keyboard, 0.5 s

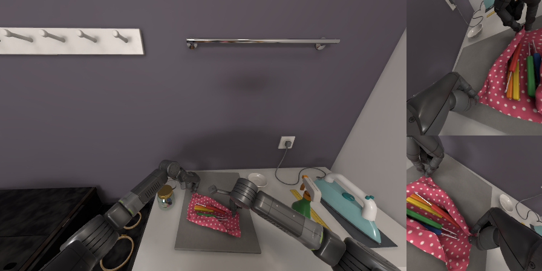R 131 558 379, -3 99 -13, 23 13 96, 0, tips 15 36 125, 17 51 125, 6 43 74, -10 41 66, -21 39 60. L -52 581 506, 0 100 0, -83 0 -55, 0, tips 10 -44 124, 17 -50 125, 6 -45 63, -10 -43 56, -22 -42 51. Base. Camera 820, 0 45 90, 100 0 0

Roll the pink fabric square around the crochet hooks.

R> a2 r24 w16 thumb 1 13 -5 index 2 -10 -4 middle 0 0 -3 ring 0 0 -2 little 1 0 -2
